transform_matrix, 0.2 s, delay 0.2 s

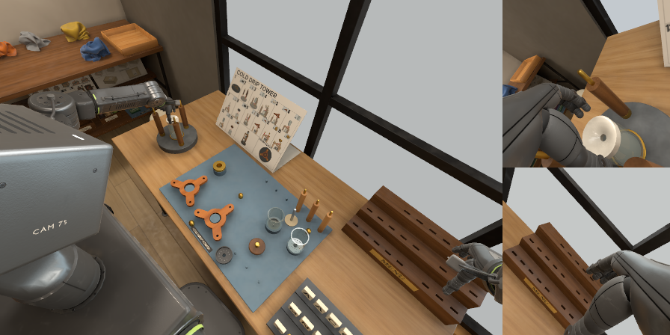R 519 -441 335, 0 0 -100, 100 0 0, 81, tips 13 -10 103, 18 89 104, 3 90 105, -11 90 102, -24 88 86. L 536 580 149, 0 0 -100, -69 -72 0, 63, tips 13 0 104, 20 -76 105, 6 -76 105, -8 -35 51, -18 -34 46. Base. Camera 141 -205 820, 48 39 -78, 66 -75 3
right matrix: 0.000 1.000 -0.003 0.519 1.000 0.000 -0.001 -0.441 -0.001 -0.003 -1.000 0.335; gripper: 0.081; thumb: 0.013 -0.010 0.103; index: 0.018 0.089 0.104; middle: 0.003 0.090 0.105; ring: -0.011 0.090 0.102; little: -0.024 0.088 0.086
left matrix: 0.719 -0.695 -0.001 0.536 -0.695 -0.719 0.001 0.580 -0.002 0.000 -1.000 0.149; gripper: 0.063; thumb: 0.013 0.000 0.104; index: 0.020 -0.076 0.105; middle: 0.006 -0.076 0.105; ring: -0.008 -0.035 0.051; little: -0.018 -0.034 0.046
base: 0.000 0.000 0.000

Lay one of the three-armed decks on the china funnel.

right matrix: 0.000 1.000 -0.003 0.519 1.000 0.000 0.000 -0.441 0.000 -0.003 -1.000 0.335
left matrix: 0.622 -0.783 -0.006 0.475 -0.783 -0.622 -0.002 0.536 -0.002 0.006 -1.000 0.187; gripper: 0.062; thumb: 0.013 -0.001 0.105; index: 0.020 -0.077 0.105; ring: -0.008 -0.034 0.055; little: -0.017 -0.033 0.048
